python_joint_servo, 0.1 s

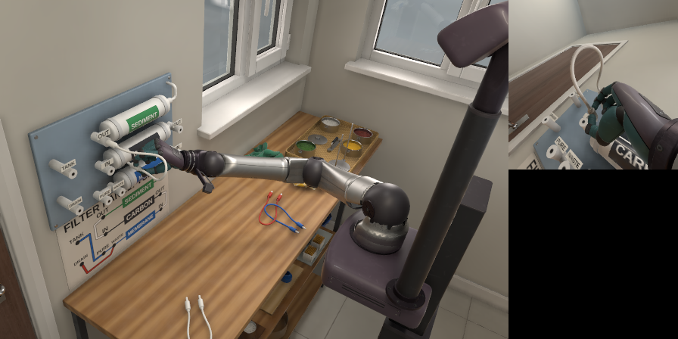R joints 37 110 102 87 22 17 -144, 678 253 431, 61 75 -25, -2 34 94, 4, tips 17 33 107, 19 58 109, 7 45 63, -10 42 56, -22 42 51. Torso joints 804. Camera -39 939 1108, 38 -73 -57, -85 -51 9
arm.servo_j([0.638, 1.918, 1.781, 1.511, 0.387, 0.296, -2.506])
arm.gripper.move(0.004)
arm.move_thumb(0.017, 0.033, 0.107)
arm.move_index(0.019, 0.058, 0.109)
arm.move_middle(0.007, 0.045, 0.063)
arm.move_ring(-0.010, 0.042, 0.056)
arm.move_little(-0.022, 0.042, 0.051)
torso.move(0.804)

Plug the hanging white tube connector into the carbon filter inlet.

arm.servo_j([0.577, 1.939, 1.797, 1.472, 0.376, 0.293, -2.527])
arm.gripper.move(0.000)
arm.move_thumb(0.019, 0.047, 0.098)
arm.move_index(0.021, 0.042, 0.099)
arm.move_ring(-0.010, 0.043, 0.056)
arm.move_little(-0.021, 0.041, 0.052)
